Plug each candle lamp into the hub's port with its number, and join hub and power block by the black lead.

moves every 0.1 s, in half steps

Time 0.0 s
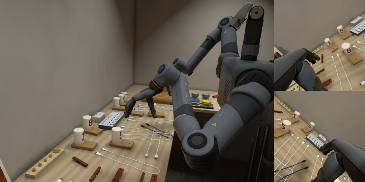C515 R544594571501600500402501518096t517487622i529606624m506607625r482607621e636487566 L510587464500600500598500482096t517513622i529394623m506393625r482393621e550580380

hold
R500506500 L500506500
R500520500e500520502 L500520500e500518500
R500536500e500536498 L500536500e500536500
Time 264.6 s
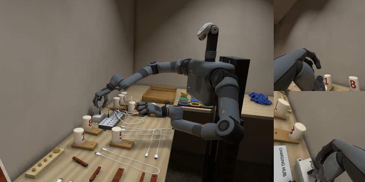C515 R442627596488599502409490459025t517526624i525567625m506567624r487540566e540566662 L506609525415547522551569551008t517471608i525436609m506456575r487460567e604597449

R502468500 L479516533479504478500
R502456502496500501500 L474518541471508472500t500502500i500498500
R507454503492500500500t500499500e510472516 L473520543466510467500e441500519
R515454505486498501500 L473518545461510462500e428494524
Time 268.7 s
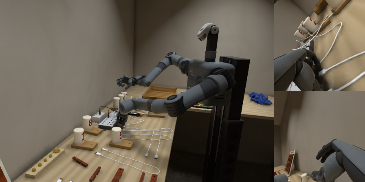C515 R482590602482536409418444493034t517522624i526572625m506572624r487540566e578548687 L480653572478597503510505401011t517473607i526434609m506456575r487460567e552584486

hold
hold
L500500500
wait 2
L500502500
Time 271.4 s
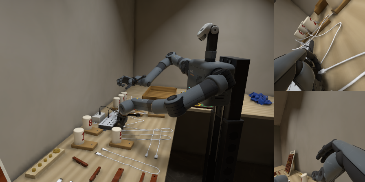C515 R482590602482536409418444493034t517522624i526572625m506572624r487540566e578548687 L480654572478597503510506401000t517466607i525444609m506456567r487459559e552584486

hold
R500502498504498501500 Lm500499498r500499499
R501504496509498504500
R503508493514496509500
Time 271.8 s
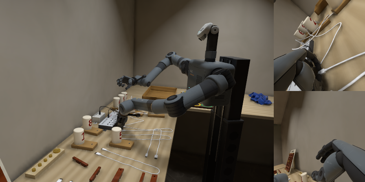C515 R483591602483538409418443492034t517522624i526572625m506572624r487540566e578548687 L480654572478597503510506401000t517466607i525444609m506455564r487458557e552584486

R504510491519494512500
R504514491524492517500
R504518491531490522500
R504522491536490525500
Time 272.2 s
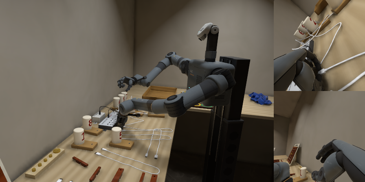C515 R484594600482553417427436475034t517522624i526572625m506572624r487540566e577548687 L480654572478597503510506401001t517466607i525444609m506455564r487458557e552584486

R505526493541488528500
R503530495546488533500
R500530500551486536500
R497532503554484539500
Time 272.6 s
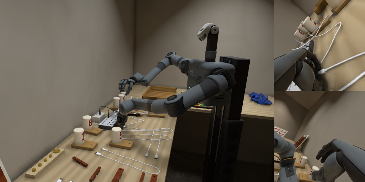C515 R484601600474573436447434447034t517522624i526572625m506572624r487540566e577548687 L480654572478597503510506401001t517466607i525444609m506455564r487458557e552584486

R492534510557484545500
R487532515562484550500e500506502
R480528521565484553500e500506502
R475524526567482555500e496504499
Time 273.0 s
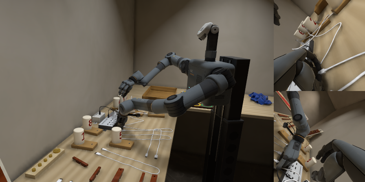C515 R480608604450581468477453415034t517522624i526572625m506572624r487540566e576549687 L480654572478597503510506401001t517466607i525444609m506455564r487458557e552584486

R470516529570482558500
R464506533573480562500
R462498533574480565500
R460484531574480567500
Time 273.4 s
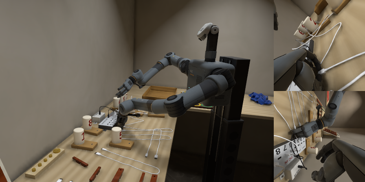C515 R472609612419558498503500400034t517522624i526572625m506572624r487540566e575549687 L480654572478597503510506401001t517466607i525444609m506455564r487458557e552584486

R459474530575480569500
R461460525575480571500e496500499
R467454518576480573500e493498497
R471446508576480575500
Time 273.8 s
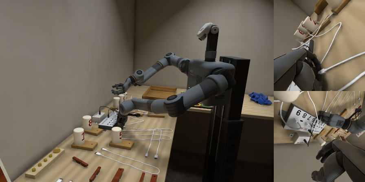C515 R463599618400506504501556417034t517522624i526572625m506572624r487540566e574549686 L480654572478597503510505401001t517466607i525444609m506455564r487458557e552584486

R480442500576480575500
R487438495576480575500e496498499
R496442491581480576500e496496499
R503450487583480578500e493498497
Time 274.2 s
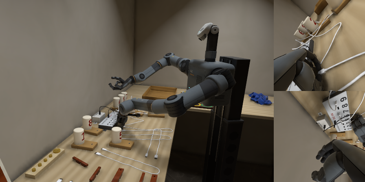C515 R460584616413456477468585458034t517522624i526572625m506572624r487540566e573550686 L480654572478597503510506401001t517466607i525444609m506455564r487458557e552584486

R511462485585482577500
R515474486589484578500
R520488489591486578500
R523504493593488576500
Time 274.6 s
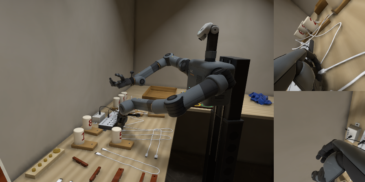C515 R465577612450445433423564504034t517522624i526572625m506572624r487540566e572550686 L480654572478597503510506401001t517466607i525444609m506455564r487458557e552584486

R524520497590490572500e491496496
R521532502585492569500
R520536506580492564500
R519544510572492558500
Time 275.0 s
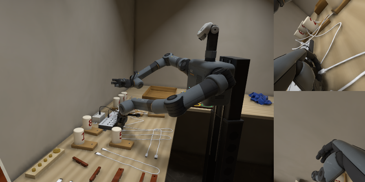C515 R471584611477480405403506522034t517522624i526572625m506572624r487540566e571550685 L480654572478597503510506401001t517466607i525444609m506455564r487458557e552584486

R515544513565492553500
R514544515558492547500e495494497
R512540516550492540500
R510534516545492535500
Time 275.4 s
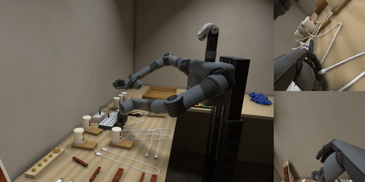C515 R474594614483512402406468512034t517522624i526572625m506572624r487540566e570550685 L480654572478597503510506401001t517467607i525444609m506455564r487458557e552584486

R508532517538492531500
R505526515530494524500
R504520509520496518500
R504514507515498511500
